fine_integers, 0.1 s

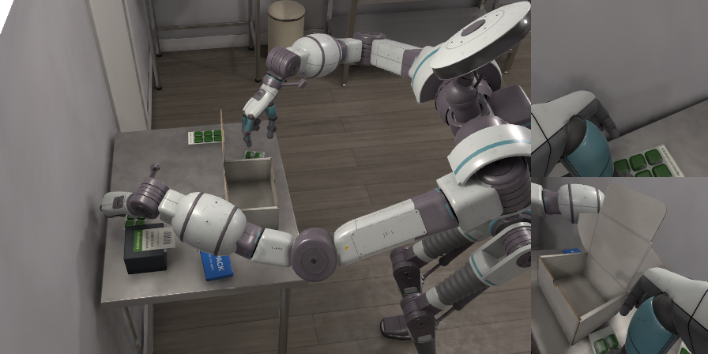R 634 -242 135, -2 19 -98, 84 54 9, 39, tips 21 17 153, 21 99 154, 8 54 93. L 1034 7 74, -2 -46 -89, -100 4 0, 40, tips 22 -17 153, 21 -99 155, 8 -54 93. Base. Camera 663 1097 1296, -3 -71 -71, -100 3 0
63389,-24200,13511,-14302,-26580,-2425,3935,2121,1689,15305,2118,9881,15443,843,5449,9261,103363,717,7364,19107,-19928,4612,3955,2151,-1661,15310,2147,-9908,15471,821,-5404,9271,0,0,0

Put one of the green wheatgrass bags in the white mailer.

62939,-26015,12926,-16100,-25174,-2819,3920,2130,1663,15305,2119,9901,15445,843,5451,9273,103351,726,7297,19113,-19927,4599,3963,2124,-1607,15314,2140,-9885,15449,820,-5447,9277,-3,1,3
